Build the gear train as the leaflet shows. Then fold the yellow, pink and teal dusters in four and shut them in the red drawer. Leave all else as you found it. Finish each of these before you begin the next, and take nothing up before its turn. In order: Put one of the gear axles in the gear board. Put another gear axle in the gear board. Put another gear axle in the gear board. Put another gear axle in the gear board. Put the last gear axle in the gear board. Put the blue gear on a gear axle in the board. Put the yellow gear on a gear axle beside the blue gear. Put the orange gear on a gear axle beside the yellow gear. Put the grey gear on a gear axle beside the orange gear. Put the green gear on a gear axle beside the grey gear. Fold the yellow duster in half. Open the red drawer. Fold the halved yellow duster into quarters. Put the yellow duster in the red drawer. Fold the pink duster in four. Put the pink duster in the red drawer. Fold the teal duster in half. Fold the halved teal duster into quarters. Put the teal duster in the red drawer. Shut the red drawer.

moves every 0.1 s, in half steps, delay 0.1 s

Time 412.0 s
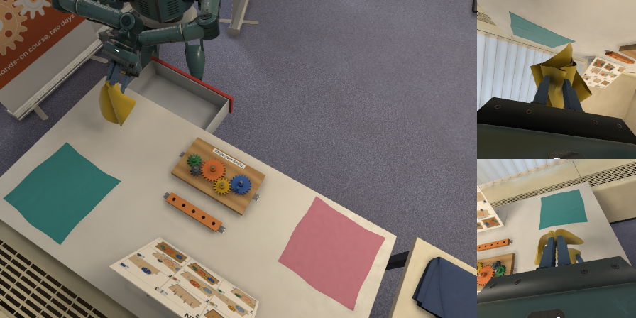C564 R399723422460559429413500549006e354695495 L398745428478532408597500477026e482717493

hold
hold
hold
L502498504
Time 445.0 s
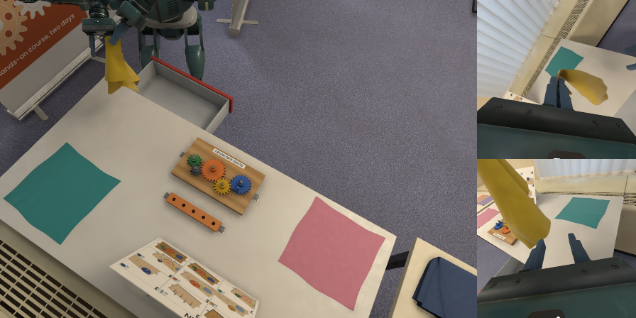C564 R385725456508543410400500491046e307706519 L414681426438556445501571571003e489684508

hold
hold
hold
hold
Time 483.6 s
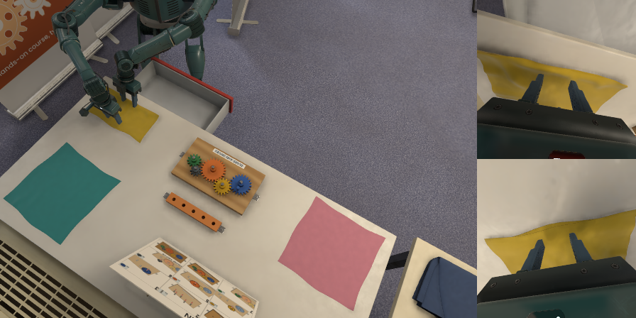C564 R384786425501600501413500549050e345721488 L397785445489597480587500451050e467717494

hold
hold
R500502500 L500500500
R500504500 L500502500
R500508500 L500506500
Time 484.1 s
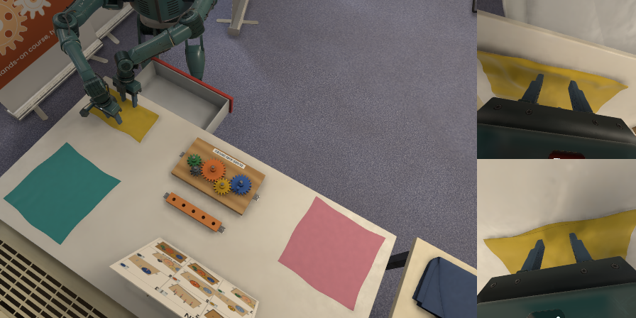C564 R384786425501600502413500549050e345722488 L397785445489597479587500451050e467717494

R500508500 L500510500
R500510500 L500510500
R500510500 L500510500
R500510500 L500510500
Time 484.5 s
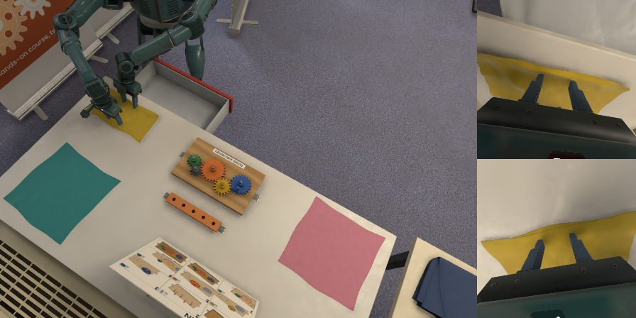C564 R384788425501600502413500549050e345723488 L397787445489597479587500451050e466718494

R500508500 L500510500
R500508500 L500508500
R500506500 L500506500
hold
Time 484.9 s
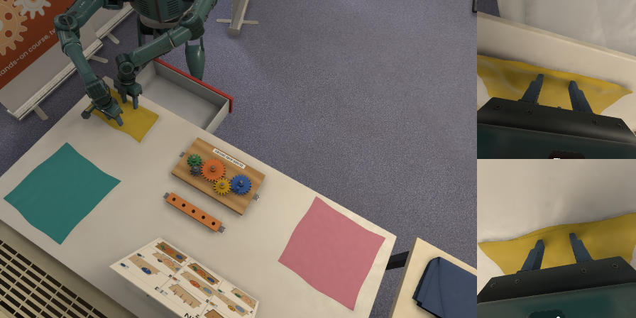C564 R384790425501600502413500549050e345724488 L397788445488597479587500451050e466719494

hold
L500502500
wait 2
R500504500
R500504500500500500494 L500502500500500500494
hold
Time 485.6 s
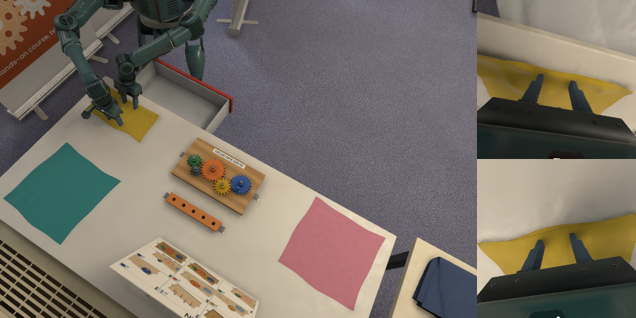C564 R384790425501600502413500549050e345724488 L397789445489597479587500451050e466719494

hold
hold
R500504500500500498497 L500502500500500500497
R500504500500500498497
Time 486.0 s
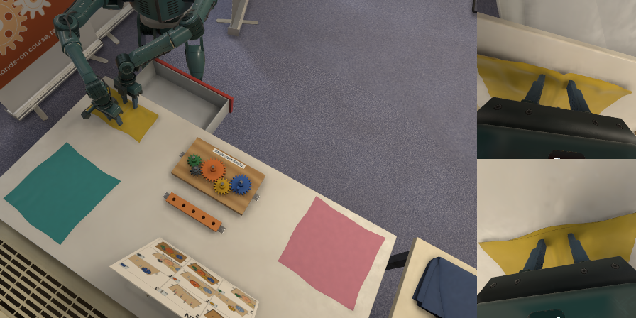C564 R384790425500600502413500549041e345724488 L397789445489597479587500451041e466719494

hold
R500504500500500500494 L500502500500500500495
hold
hold
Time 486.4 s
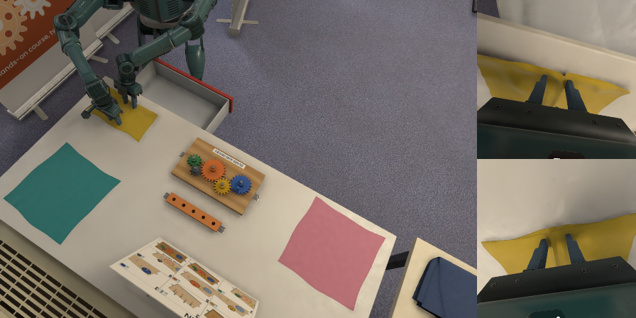C564 R384790425501600501413500549036e345724488 L397789445489597479587499451036e466719494

hold
R500504500500500500497 L500502498502500500496
hold
hold
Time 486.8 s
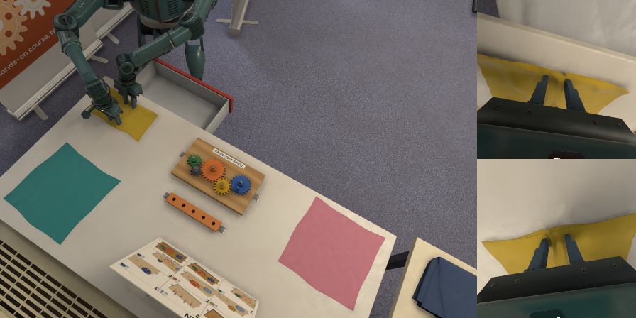C564 R384790425501600501413500549033e345723488 L397789445489597480587500451032e466719494

hold
R500504500502500500495 L500502500500500502496
hold
L500502500500500500500
